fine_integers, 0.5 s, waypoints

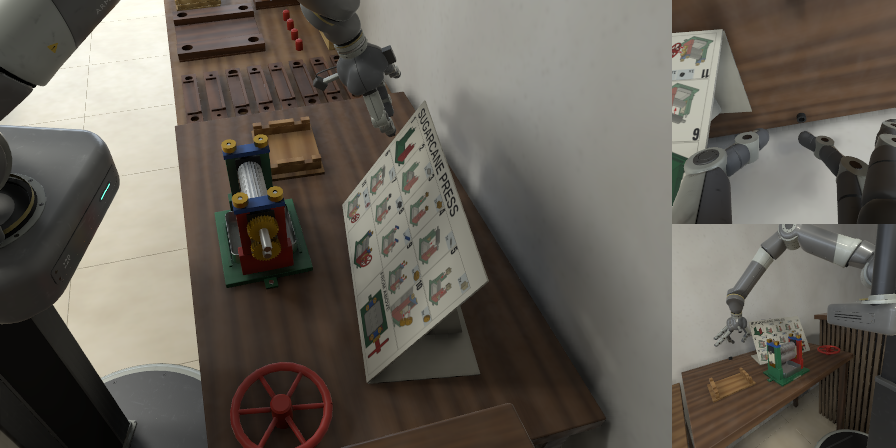R 558 529 163, 43 7 -90, -7 100 4, 39, tips 0 -32 176, 30 123 159, 0 30 178, -30 125 157. Base. Camera 532 -427 845, -6 68 -73, 100 9 0
55777,52878,16307,-821,26962,798,3867,0,-3227,17560,3034,12282,15874,0,2970,17787,-3034,12487,15687,0,0,0

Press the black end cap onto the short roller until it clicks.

64024,58459,5221,-4153,22263,2393,3845,0,-3267,17562,3034,12449,15717,0,3018,17791,-3034,12432,15660,-1,0,1
